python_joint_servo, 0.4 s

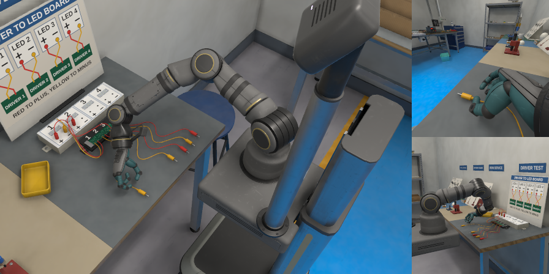R joints 14 72 51 84 0 62 -58, 350 264 27, -67 -2 -74, -4 100 0, 10, tips 15 23 91, 15 56 91, 5 37 62. Torso joints 540. Base. Camera -154 730 1117, 32 -54 -78, -81 -58 7
arm.servo_j([0.249, 1.256, 0.883, 1.470, 0.005, 1.085, -1.015])
arm.gripper.move(0.010)
arm.move_thumb(0.015, 0.023, 0.091)
arm.move_index(0.015, 0.056, 0.091)
arm.move_middle(0.005, 0.037, 0.062)
torso.move(0.540)
base.move(0.000, 0.000, 0.000)

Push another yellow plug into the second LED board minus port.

arm.servo_j([0.249, 1.266, 0.870, 1.531, -0.016, 1.041, -1.043])
arm.move_thumb(0.014, 0.024, 0.091)
arm.move_middle(0.005, 0.037, 0.061)
